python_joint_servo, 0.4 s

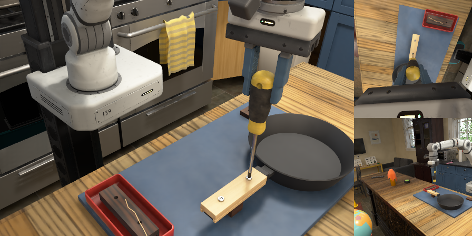R joints 9 34 58 -1 87 70, 680 -102 246, 0 -1 -100, -98 -18 0, 31. Torso joints 487. Camera 896 -503 508, -57 59 -58, 72 70 0
arm.servo_j([0.160, 0.596, 1.017, -0.010, 1.524, 1.229])
arm.gripper.move(0.031)
torso.move(0.487)

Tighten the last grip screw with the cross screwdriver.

arm.servo_j([0.160, 0.589, 1.033, -0.003, 1.517, 2.223])
arm.gripper.move(0.022)
